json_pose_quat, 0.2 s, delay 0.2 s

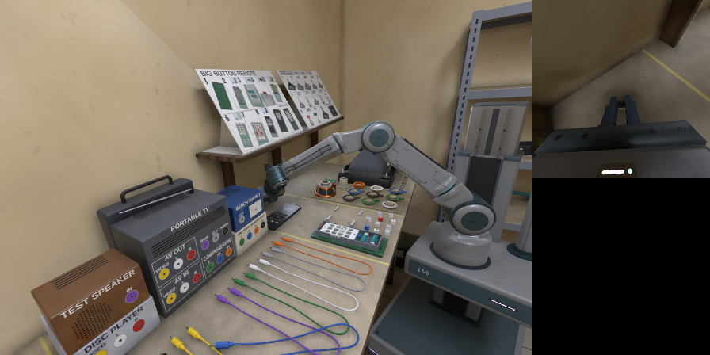R 371 -641 30, -25 -68 -69, -94 35 0, 14. Base. Camera 981 121 479, -60 -73 -33, -75 66 -9
{"arm": {"position": [0.371, -0.641, 0.030], "rotation": [0.324, 0.525, -0.754, 0.225], "gripper": 0.014}, "base": [0.000, 0.000, 0.000]}

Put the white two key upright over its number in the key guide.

{"arm": {"position": [0.367, -0.593, 0.058], "rotation": [0.345, 0.486, -0.777, 0.201], "gripper": 0.012}}
